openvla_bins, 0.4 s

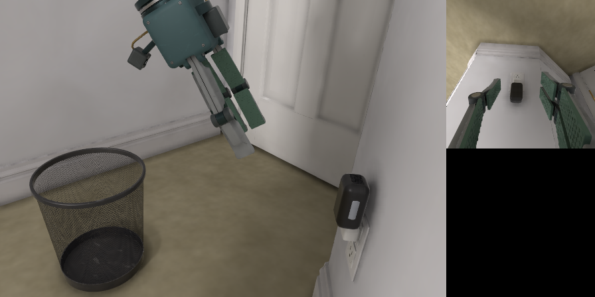R 30 -29 534, 48 81 34, 12 -44 89, 85. Camera 727, 4 -89 -46

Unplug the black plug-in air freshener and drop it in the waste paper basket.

188 157 129 122 159 80 132
